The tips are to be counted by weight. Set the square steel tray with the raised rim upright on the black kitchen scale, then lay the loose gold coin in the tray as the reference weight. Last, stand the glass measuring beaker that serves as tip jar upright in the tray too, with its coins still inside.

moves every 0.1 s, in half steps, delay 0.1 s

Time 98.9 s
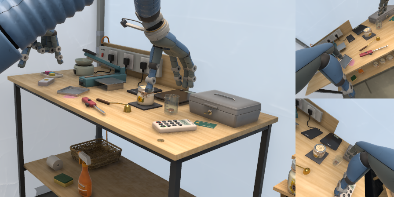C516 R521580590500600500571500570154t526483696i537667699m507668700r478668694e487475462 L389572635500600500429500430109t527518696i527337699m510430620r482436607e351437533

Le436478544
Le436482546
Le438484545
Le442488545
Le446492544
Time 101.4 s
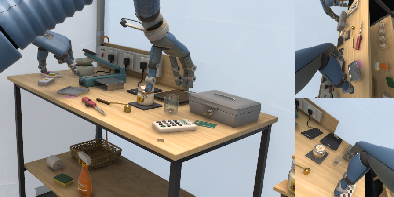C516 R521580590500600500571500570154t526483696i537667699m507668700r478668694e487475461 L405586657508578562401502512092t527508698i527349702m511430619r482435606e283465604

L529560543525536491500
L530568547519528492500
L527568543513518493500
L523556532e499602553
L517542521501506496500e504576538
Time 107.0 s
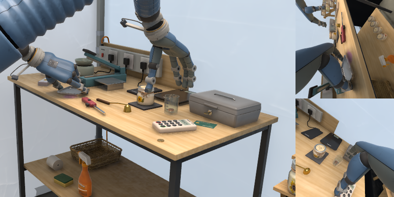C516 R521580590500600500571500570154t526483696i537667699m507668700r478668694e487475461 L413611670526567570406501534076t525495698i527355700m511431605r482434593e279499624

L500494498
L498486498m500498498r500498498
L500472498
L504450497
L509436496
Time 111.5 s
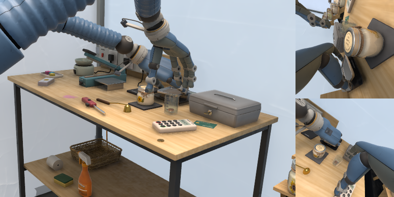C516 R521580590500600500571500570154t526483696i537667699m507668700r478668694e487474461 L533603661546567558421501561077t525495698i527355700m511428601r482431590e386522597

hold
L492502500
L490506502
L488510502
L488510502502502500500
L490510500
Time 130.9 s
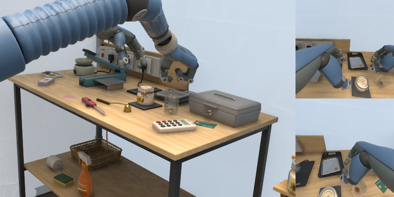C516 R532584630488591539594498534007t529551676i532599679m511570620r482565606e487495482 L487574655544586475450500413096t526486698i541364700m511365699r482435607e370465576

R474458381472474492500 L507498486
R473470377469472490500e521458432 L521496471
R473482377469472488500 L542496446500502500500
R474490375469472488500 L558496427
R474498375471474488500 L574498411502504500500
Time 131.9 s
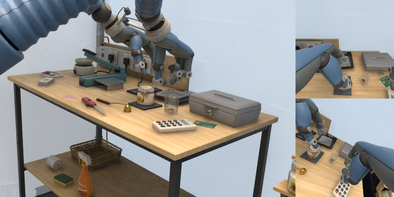C516 R522579576500600504577497564007t529551676i532599679m511570620r482565606e493472445 L510575629542587474447500415096t526486698i541364700m511365699r482435607e385469558

R482516424 L560550426e544554495
R488514443 L547554441e540554498
R491508465 L534544456e535548501
R494502483 L523534471e531544500
L510520482e523534503
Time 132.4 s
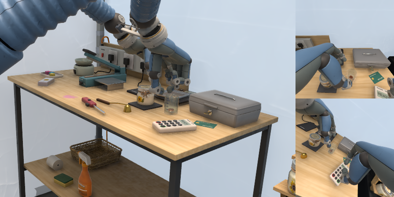C516 R520582562501600502576498565007t529551676i532599679m511570620r482565606e494471436 L522585615541587473446500416096t526486698i541364700m511365699r482435607e392476555

Le517528505
L497502496
hold
hold
hold
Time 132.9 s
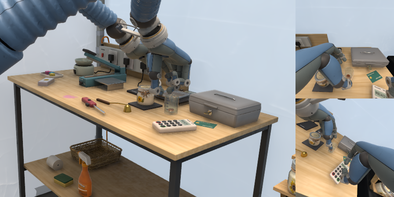C516 R520583562500600500576500565007t529551676i532599679m511570620r482565606e494471436 L523588613542587473446500416096t526486698i541364700m511365699r482435607e392477555

hold
hold
L495496503
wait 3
L505512495t500499500i500502500m500501500
L514530489t500490500i500510500m500510500
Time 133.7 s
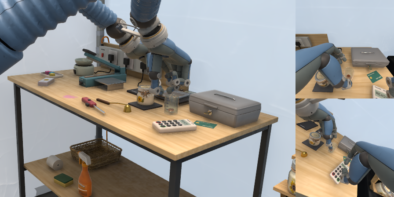C516 R519582562500600500576500565007t529551676i532599679m511570620r482565606e494471436 L524588614542587473447500415095t526486698i541364700m511365699r482435607e392478556

L525552483t500488500i500512500m500512500
L529558480t500489500i500512500m500512500
L523552483t500491500i500512500m500512500
L516538487502500498500t500491500i500512500m500512500
L507518493t500491500i500512500m500512500
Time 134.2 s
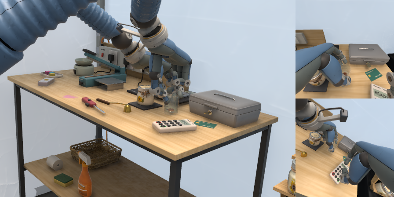C516 R520583562500600500576500565007t529551676i532599679m511570620r482565606e494471436 L529598610541587473446499416063t527471698i541382700m511383699r482435607e397486555

L499506496t500490500i500505500m500505500
Lt500502500i500505500m500498500
Lt500497499i500501500m500503499r500500499
Lt500493498i500503499m500506498r500500495
Lt500488498i500504499m500508498
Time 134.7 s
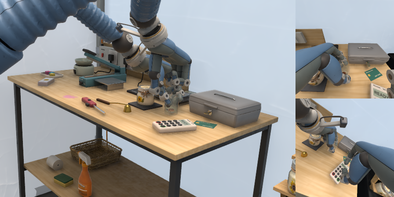C516 R519583562500600500576500565007t529551676i532599679m511570620r482565606e494471436 L530600610542587473446500416050t527466698i541392700m511388700r482435605e398488556

Lr500500495
Lt500487498i500505499m500509498r500500495
hold
L496496501r500499496
Li499504499r500499496
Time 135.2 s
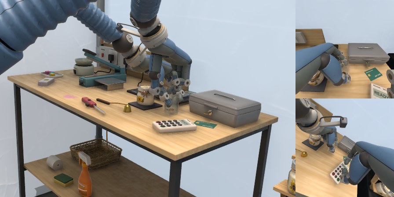C516 R520583562500600500576500565007t529551676i532599679m511570620r482565606e494471436 L530600610542587473446500416049t527465698i542393699m511389700r482435598e398488556

hold
Lr500499496
hold
L496484501r500498497
L495472503
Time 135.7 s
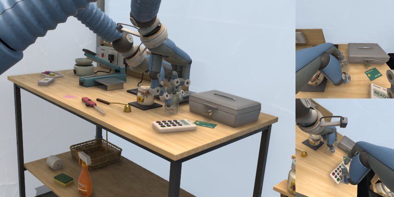C516 R520583562500600500576500565007t529551676i532599679m511570620r482565606e494471436 L530600610542587473446500416049t527465698i542393699m511389700r482433592e398488555

L495452513500496500500e505504493
L492440532500492500500e503504495
L492440561500486500500e507516505
L489450588500480500500e513530514
L490462608500474500500e517544521
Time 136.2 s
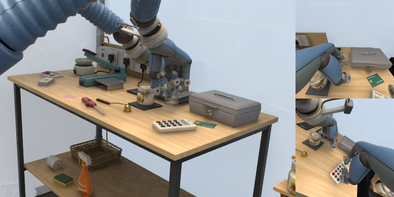C516 R519582562500600501576500565007t529551676i532599679m511570620r482565606e494471436 L530591616543587476451500413048t527465698i541394699m511388700r482432590e397485554

L489470615500470498500e521554522
L489478617502464498500e526566519
L491486614502462498500e529580521
L490498610504466499500e527590533
L491508606504472499500e522600549
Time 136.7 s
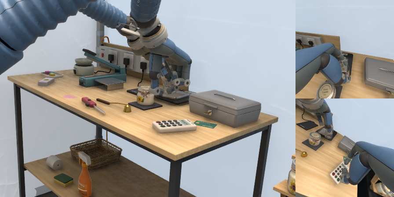C516 R519582562500600501576499565007t529551676i532599679m511570620r482565606e494471436 L528586644548587486475498403048t527465698i541394699m511388700r482432590e400495559

L491516596504480499500
L490520582
L492518561
L492514542
L492506522
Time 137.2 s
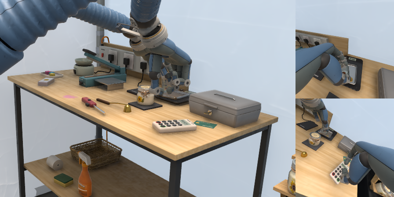C516 R520583562500600501576499565007t529551676i532599679m511570620r482565606e494471436 L528590661548587491483499401048t527465698i541394699m511388700r482432590e401508569

L493500507502498498500
hold
L494496499502498498500
hold
hold
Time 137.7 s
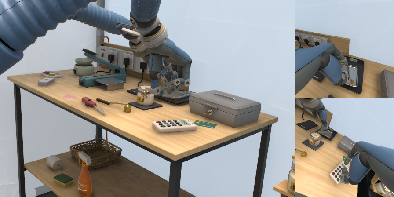C516 R520582562500600501576500565007t529551676i532599679m511570620r482565606e494471436 L528591663549587492484500401048t527465698i541394699m511388700r482432590e401509569

hold
hold
hold
L495494497
L495494495
hold
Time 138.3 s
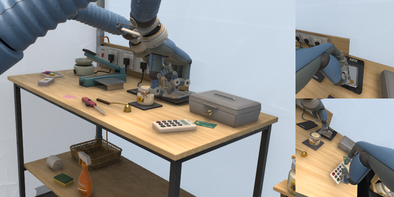C516 R519583562500600500576500565007t529551676i532599679m511570620r482565606e494471436 L528591663549587492484500401048t527465698i541394699m511388700r482432590e401509569

hold
hold
hold
L496500501
L498502502
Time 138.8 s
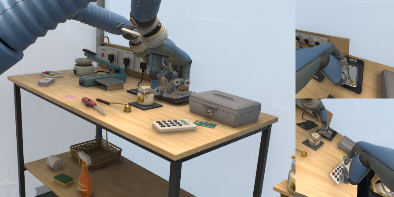C516 R520583562500600500576500565007t529551676i532599679m511570620r482565606e494471436 L528591662549587492484500401048t527465698i541394699m511388700r482432590e401508569

L499506504
L499506504
L496506503
L496508501
L494508499i500502500m500510497r499499499
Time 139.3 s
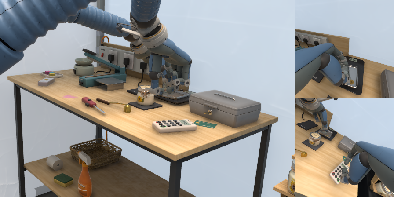C516 R519583562500600500576500565007t529551676i532599679m511570620r482565606e494471436 L529594663549587492484500401048t527465698i541394699m511388700r482432590e402513571

L494510499
L493508497
L493512497
L491494498
hold
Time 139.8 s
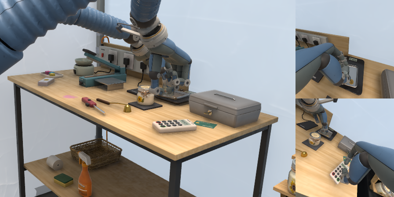C516 R519582562500600501576500565007t529551676i532599679m511570620r482565606e494471436 L529595663550587493484501401048t527465698i542394699m511389699r481431590e402514571

hold
hold
hold
hold
Lt500493499i500501500m500505499
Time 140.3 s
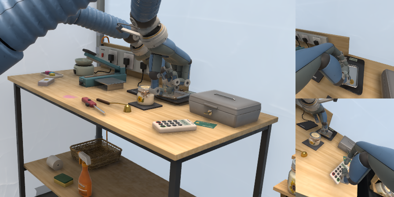C516 R519583562500600500576500565007t529551676i532599679m511570620r482565606e494471436 L529595664549587492484500401048t527465698i542394699m511389700r481431590e402513571

Lt500499500i500501500m500501500
Lt500501500i500499500m500499500
Lt500503500i500497500m500498500
Lt500503500i500496500m500496500
Lt500506500i500489500m500493500r500501503
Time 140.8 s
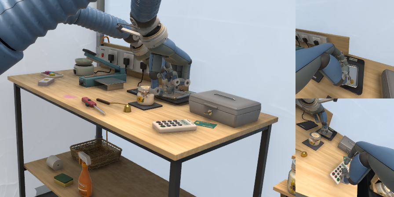C516 R520583562500600500576500565007t529551676i532599679m511570620r482565606e494471436 L529595663549587492484500401054t527468698i542391700m511386700r481431590e402513571

Lt500510500i500484500m500488500r501503509
Lt500506500m500491500r501504510
Lr501503510
Lr500501508
hold
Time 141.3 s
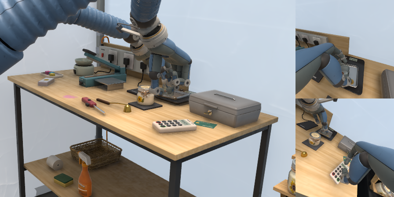C516 R519583562500600500576500565007t529551676i532599679m511570620r482565606e494471436 L529595664549587492484500401075t527476698i542375700m511374700r482436603e402513571

Lt499500500
Lr500500501
hold
L493488497
L493472497
L493444497
L491414496
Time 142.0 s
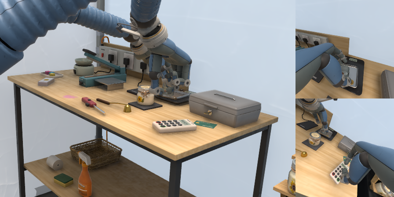C516 R520583562500600500576500565007t529551676i532599679m511570620r482565606e494471436 L529592664549587492484500401076t526476698i542375700m511374700r482435606e402512571

L482392491
L465384481
L447388470
L435392460
L423404453
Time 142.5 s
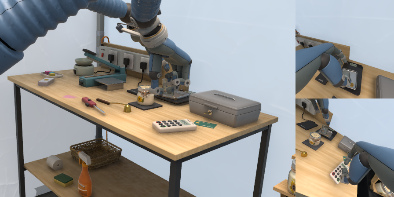C516 R519582562500600500576500565007t529551676i532599679m511570620r482565606e494471436 L522568660550586493485501401076t526476698i542375700m511374700r482435606e396489563

L411426445e451394461
L404458440e446402464
L404490440
L415514446
L432526455
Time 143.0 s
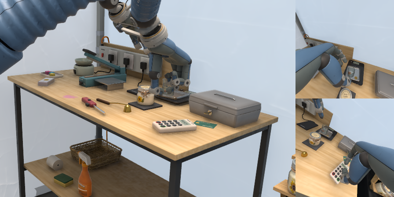C516 R519582562500600500576500565007t529551676i532599679m511570620r482565606e494471436 L503559648551586494485502401076t526476698i542375700m511374700r482435606e384465550

L451526469
L472516483
L486506493
hold
hold
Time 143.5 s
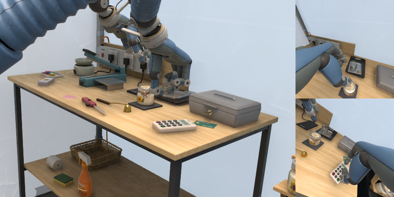C516 R520583562500600500576500565007t529551676i532599679m511570620r482565606e494472436 L497563643550586493484501401076t526476698i542375700m511374700r482435606e381461548

hold
hold
hold
L496498501
hold
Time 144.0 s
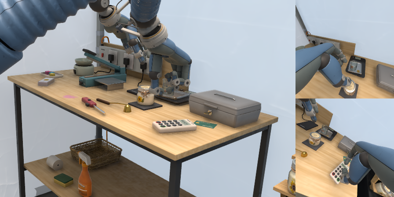C516 R519583562500600500576500565007t529551676i532599679m511570620r482565606e494471436 L497563643549587492484500401076t526476698i542375700m511374700r482435606e381461548

hold
hold
hold
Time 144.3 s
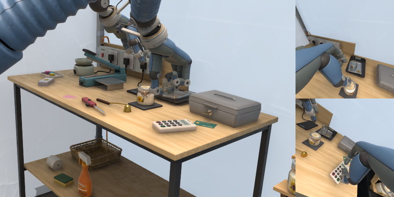C516 R519583562500600500576500565007t529551676i532599679m511570620r482565606e494471436 L497563644549587492484500401076t526476698i542375700m511374700r482435606e381461549

hold
hold
hold
hold
hold
hold
hold
hold
hold
hold
hold
hold
hold
hold
hold
hold
hold
L496496501
done
